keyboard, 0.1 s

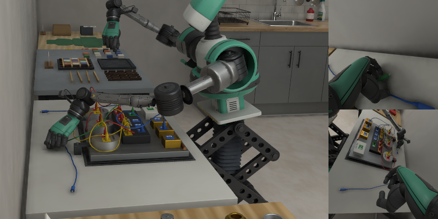R -207 417 2306, 10 98 18, -12 19 -97, 11, tips 17 28 106, 17 66 107, 6 44 74, -10 40 66, -21 39 60. L -376 684 1725, -18 98 12, 55 0 83, 11, tips 17 -29 106, 17 -66 108, 6 -43 74, -10 -41 66, -21 -39 60. Base. Camera 680, 1 29 96, 100 -4 0

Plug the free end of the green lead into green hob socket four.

-
